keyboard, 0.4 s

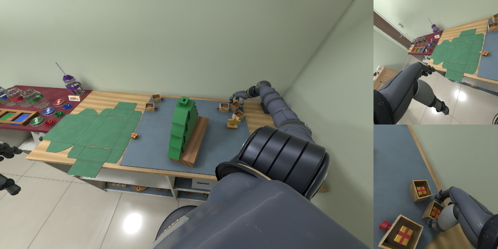R 335 576 654, 0 100 0, -55 0 84, 46, tips 15 16 124, 24 77 126, 6 77 126, -10 41 65, -21 39 59. L -407 290 108, 0 100 0, 67 0 -74, 96, tips 15 12 123, 21 -106 124, 4 -106 125, -13 -107 122, -28 -104 102. Base. Head -42 50. Camera 622, 0 77 64, 100 0 0

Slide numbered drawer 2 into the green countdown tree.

R> a2 r16 s1 x17 thumb 2 15 -6 index -1 -10 -3 middle 0 -10 -3 ring 0 0 -2 little 0 0 -1
